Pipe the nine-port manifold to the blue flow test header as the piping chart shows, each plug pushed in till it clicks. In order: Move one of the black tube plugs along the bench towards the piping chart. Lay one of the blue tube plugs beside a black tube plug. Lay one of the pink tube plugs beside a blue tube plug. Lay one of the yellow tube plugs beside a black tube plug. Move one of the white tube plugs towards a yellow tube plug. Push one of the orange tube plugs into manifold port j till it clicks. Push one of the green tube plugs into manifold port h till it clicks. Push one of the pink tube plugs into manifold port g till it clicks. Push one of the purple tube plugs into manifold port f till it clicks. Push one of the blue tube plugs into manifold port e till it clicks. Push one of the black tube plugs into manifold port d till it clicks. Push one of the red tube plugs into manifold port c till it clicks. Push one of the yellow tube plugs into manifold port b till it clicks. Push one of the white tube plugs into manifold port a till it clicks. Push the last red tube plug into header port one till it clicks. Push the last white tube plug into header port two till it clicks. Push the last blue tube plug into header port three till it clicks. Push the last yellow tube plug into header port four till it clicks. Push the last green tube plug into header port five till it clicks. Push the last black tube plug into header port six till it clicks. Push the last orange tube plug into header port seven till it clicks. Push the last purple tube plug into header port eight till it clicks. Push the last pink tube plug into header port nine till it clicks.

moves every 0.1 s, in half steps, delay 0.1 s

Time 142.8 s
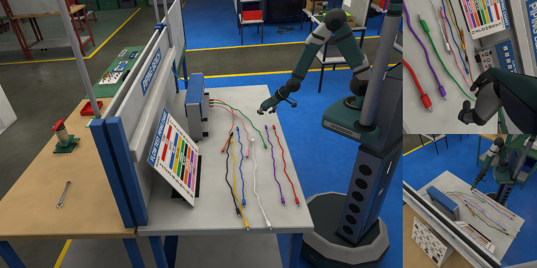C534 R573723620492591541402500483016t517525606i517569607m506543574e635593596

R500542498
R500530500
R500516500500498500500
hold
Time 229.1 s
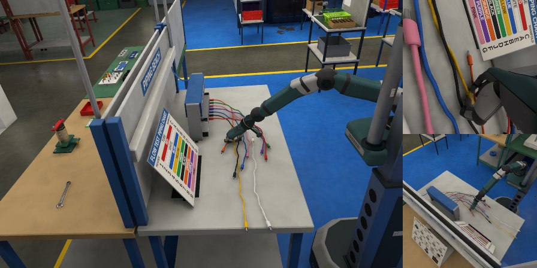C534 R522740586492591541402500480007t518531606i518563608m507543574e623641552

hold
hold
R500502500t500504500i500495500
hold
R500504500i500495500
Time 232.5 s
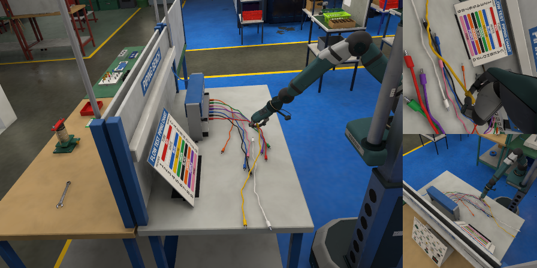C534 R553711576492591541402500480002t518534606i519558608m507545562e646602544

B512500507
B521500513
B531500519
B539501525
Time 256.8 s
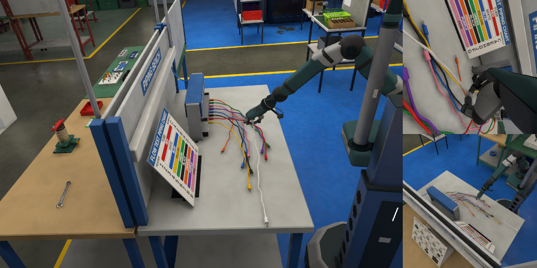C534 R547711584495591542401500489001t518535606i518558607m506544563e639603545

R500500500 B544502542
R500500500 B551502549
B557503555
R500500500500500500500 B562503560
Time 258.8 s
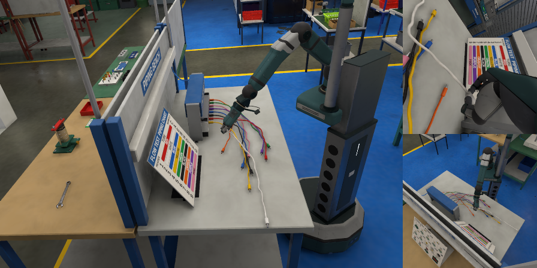C534 R512712571468591527435500424001t518535606i518558607m506544563e606603604

hold
hold
hold
hold
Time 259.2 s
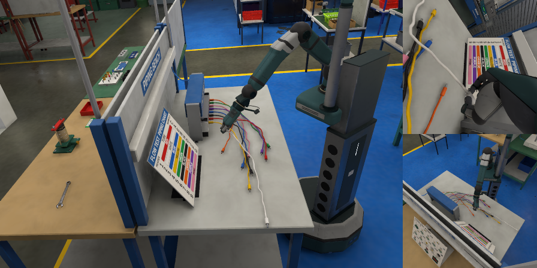C534 R511711571468591527435500424001t518535606i518558607m506544563e606603604

hold
hold
hold
R503500522502502500500 B500500500
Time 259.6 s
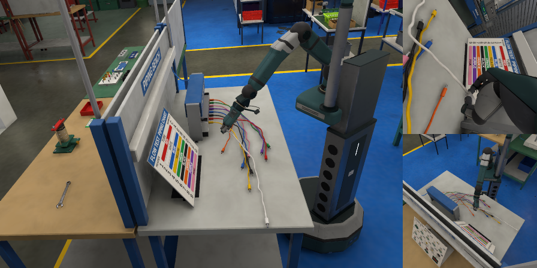C534 R512711571468591527435500424001t518535606i518558607m506544563e606603604

R505500546502504498500
R507498575504508498500
R510500595506510496500
R515500603506512496500
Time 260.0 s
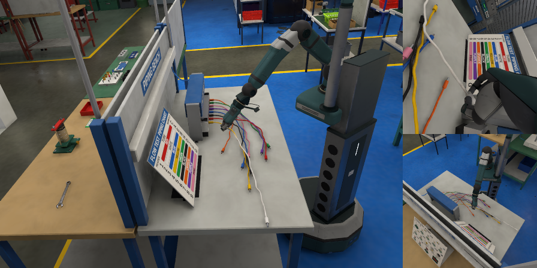C534 R513711582469590531432502426001t518535606i518558607m506544563e607601609

R521500608506512494500
R525498608508512495500
R529500608508512495500
R533500608506512494500
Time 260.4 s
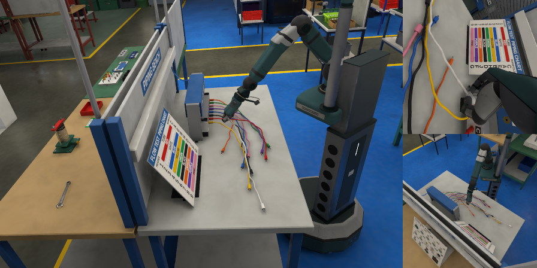C534 R518711604475589537427508433001t518535606i518558607m506544563e611597617

R537500607506512494500
R541498605506512494500
R545498603506512494500
R551500602507512492500
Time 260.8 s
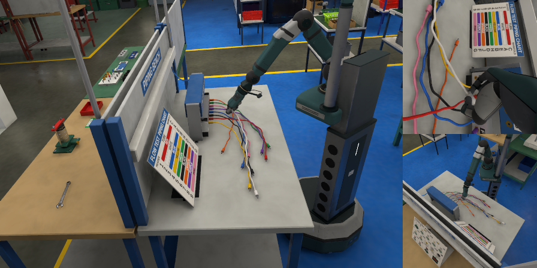C534 R526711625482588543421514440001t518535606i518558607m506544563e615593624

R552500596509510491500
R545502577511500485500
R530502556513488481500
R505504520513478479500
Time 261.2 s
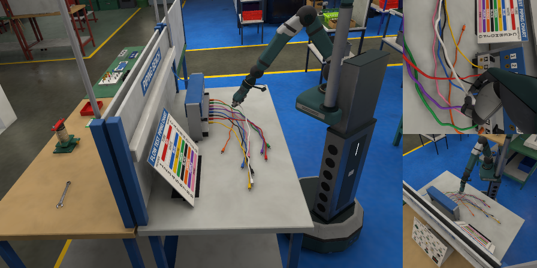C534 R536711642491586550421524443001t518535606i518558607m506544563e619591629

R485504489511472481500
R470502464511468483500
R463502451509468485500
R462504443509468487500
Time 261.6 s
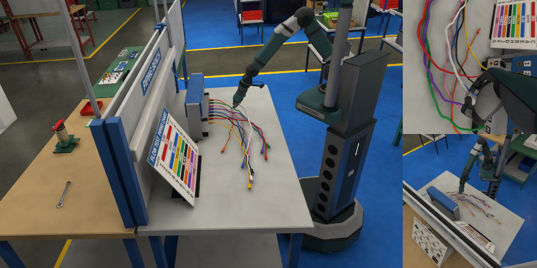C534 R533712640491583555436537433001t518535606i518558607m506544563e616593628

R460504435509466487500
R460502431509466487500
R463502429507466486500
R467502428507466488500
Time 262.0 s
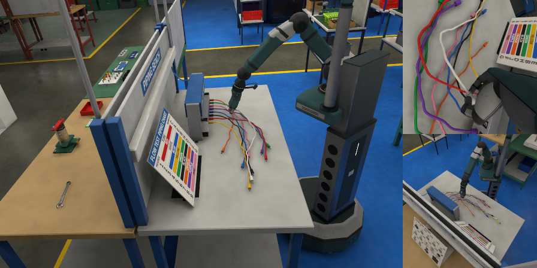C534 R524713626485581557461548422001t518535606i518558607m506544563e607600622

R467504426507466488500
R469504424507466488500
R469504422507466488500
R469512420507466488500
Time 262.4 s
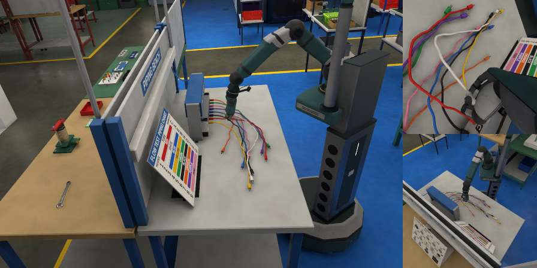C534 R517713611478579557486555418001t518535606i518558607m506544563e600606615

R467524424507468488500
R464540443505476492500
R464552466502486496500
R473548484
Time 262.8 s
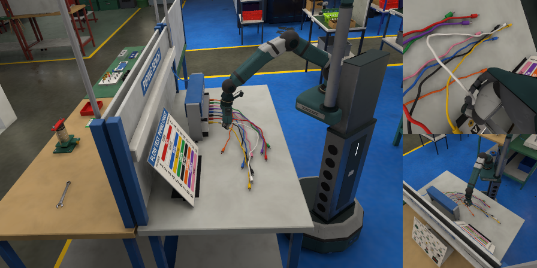C534 R509720597473579555506559420001t518535606i518558607m506544563e592618608

R482538493500498500500
R490520497
hold
hold
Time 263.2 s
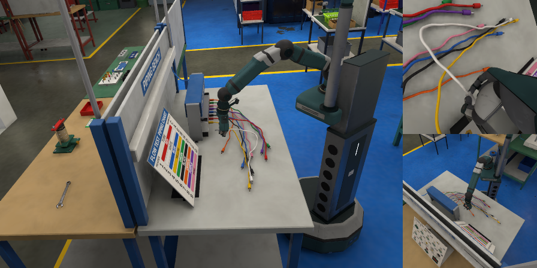C534 R506726596472579555508559420001t518535606i518558607m506544563e589624607

hold
hold
R493500522
R485500543500502502500
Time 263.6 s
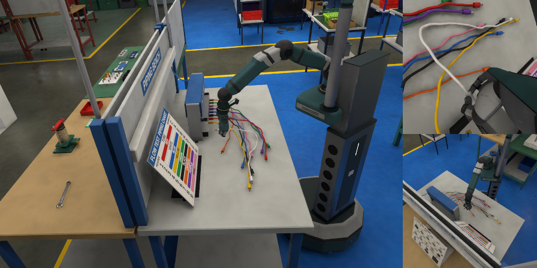C534 R506726596472579555508559420001t518535606i518558607m506544563e589624608

R478502557500504502500
R474502554
R474500536502502500500
R475498518
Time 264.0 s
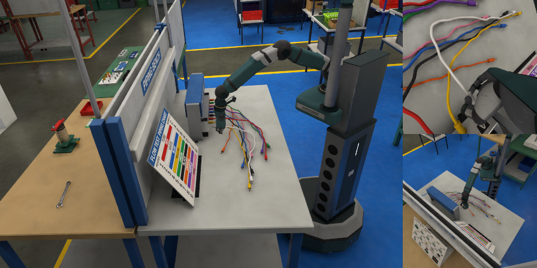C534 R501727607472578556506560420001t518535606i518558607m506544563e586626613

hold
R496500502
R500500502
hold
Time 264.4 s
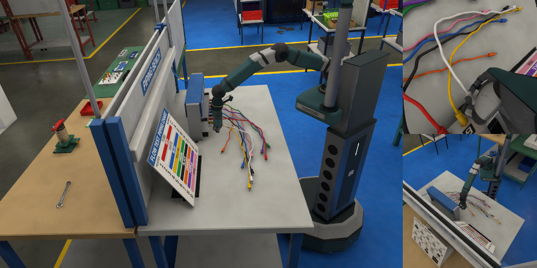C534 R498726608473578557506560420001t518535606i518558607m506544563e586628613

hold
R498500500
R496500500
R494500502
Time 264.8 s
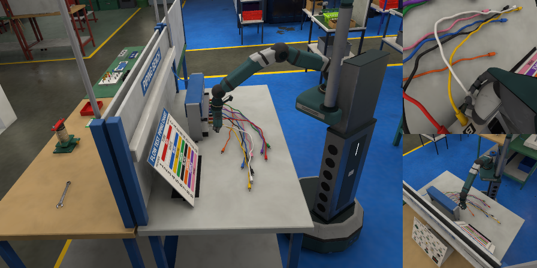C534 R498727608473578557505560420001t518535606i518558607m506544563e585629613

R492498501500502500500
R490498499
R488500499500502500500
R486498501
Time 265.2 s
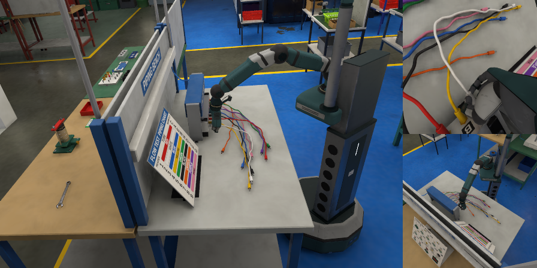C534 R496727608473578557505560420001t518536606i519558607m506544563e584631613

R488498501
hold
hold
R496498500
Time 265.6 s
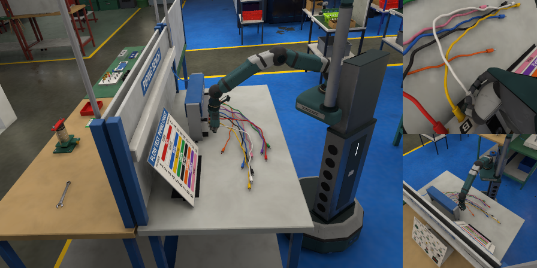C534 R495727608474578557505560420001t518536606i519558607m506544563e584632613

hold
hold
hold
R494498502
R490498501
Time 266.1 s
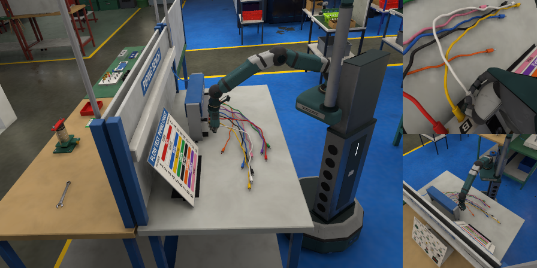C534 R495727608474578557505560420001t518536606i519558607m506544563e584633613

R486498501
R484498503
R482496503
R482496503
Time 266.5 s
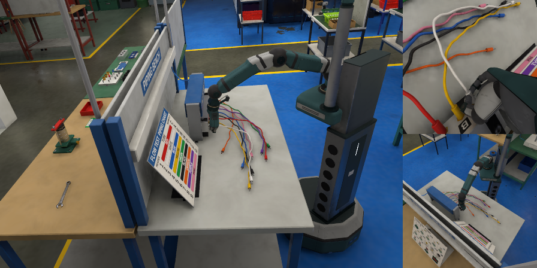C534 R493727608474578557505560420000t520536605i519559607m506544563e583635613

R482498503500502500500
R484498501
hold
hold
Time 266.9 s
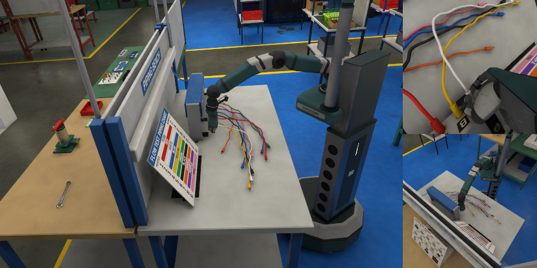C534 R492727608474578557505560420000t521537605i519559607m506544563e582637613

hold
R490496501t500509496i502490495
R494494500t499500500i500499500
R501480490500500502500t500498501i500502500
R509462479500498500500t499496501i499503500
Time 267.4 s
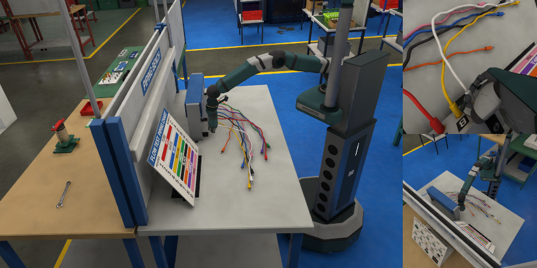C534 R492726608474578557505560420002t521536605i519560608m506544563e583635613

R528438472500496500500t499491500i499508499m500499503
R544424471t498491500m500500506
R547440463496512504500i499505500m500499507
R543470455491528507500t498497501m500500506
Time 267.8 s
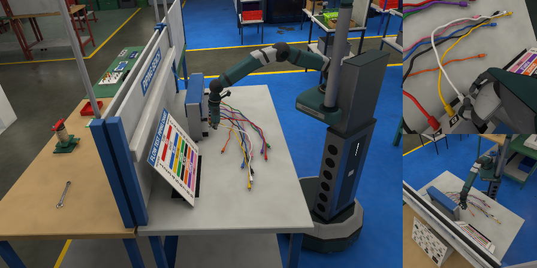C534 R498713602472578556505559420013t519527606i518567607m506544567e590621611

R537492450488536507500m500500505
R535498450488536507500
R535498450486534507500m500500502
R537498452485534509500
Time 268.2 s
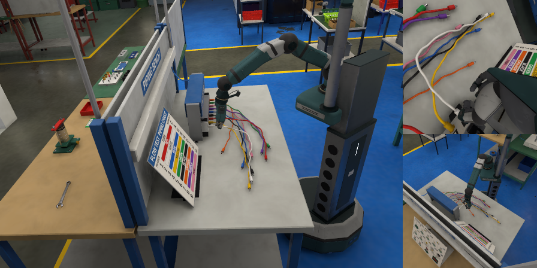C534 R506711592481582555481552416015t518526606i517568608m506544573e596614607

R537498454484534507500m500500501
R537500456484534507500
R537500458482534507500
R539498458482534505500
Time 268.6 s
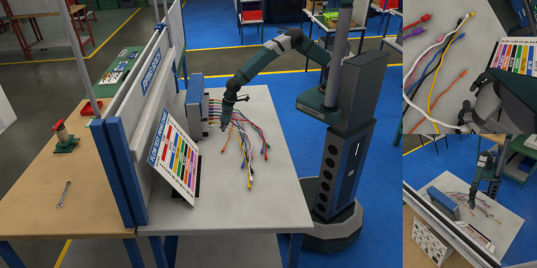C534 R514711583489587548458540418015t518526606i517568608m506544574e602608605

R541498461482532505500
R541498461480532505500
R538498464480532505500
R540500465478532503500
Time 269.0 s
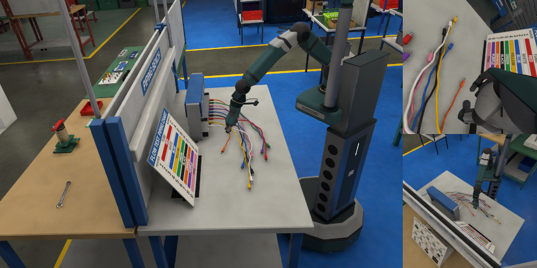C534 R522711575497593537438527426015t518526606i517568608m506544574e607602604

R540500467478532503500
R542498469478530503500
R542498471476530502500
R542500471476530500500
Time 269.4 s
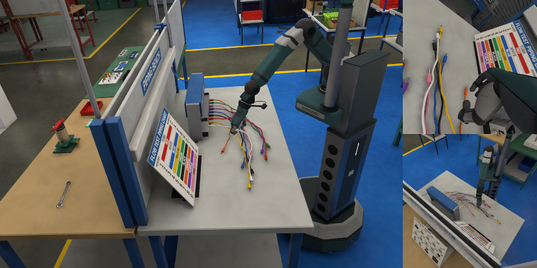C534 R531711567501598521422514439015t518526606i517568608m506544574e613598603

R542500471476530500500
R544500473474528500500
R544500477474528500500
R544500477474528498500
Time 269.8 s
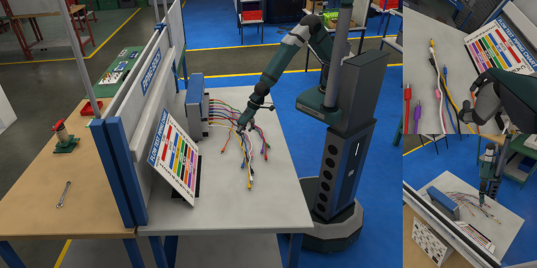C534 R540711561503600503411504455015t518526606i517568608m506544574e618595603

R544500477474528498500
R543502479472526496500
R545502479472526496500
R545502481470526496500
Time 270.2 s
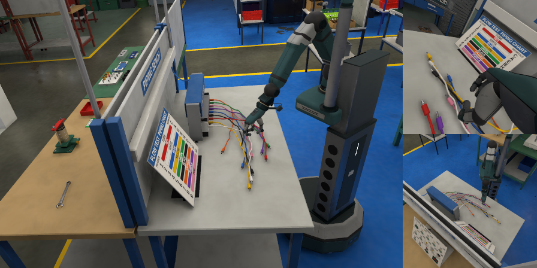C534 R549712556504598482404499474015t518526606i517568608m506544574e623592603

R545504481470524496500
R545512483472524494500
R543538485472522494500
R537564486474518494500
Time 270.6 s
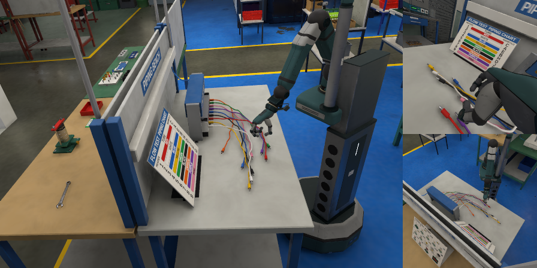C534 R558713552502592461400498492015t518526606i517568608m506544574e624592601

R525578492482512497500
R512576495490506497500
R506564498
R502546500
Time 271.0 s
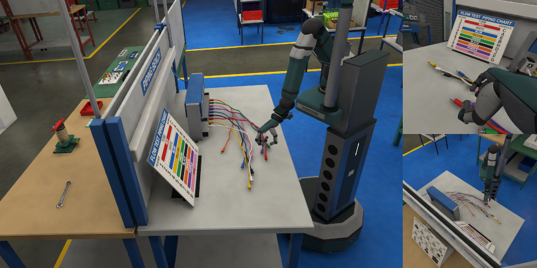C534 R562728550501587452400500500015t518526606i517568608m506544574e614602593

R500524500
hold
R500500502
hold
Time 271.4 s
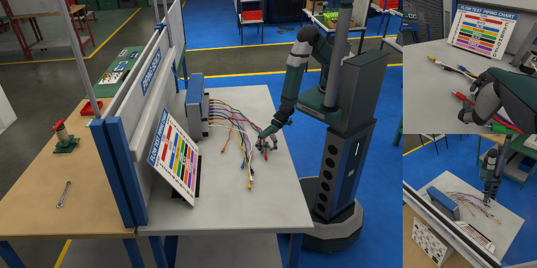C534 R562733550500587451400500500015t518526606i517568608m506544574e611604592

R500502498t500505500i500495500
R493508482500496500500t500505498i501495498m500500499
R486514465500494502500t500504500i500496500m499500500
R488524473t500504498i501495498m500500499
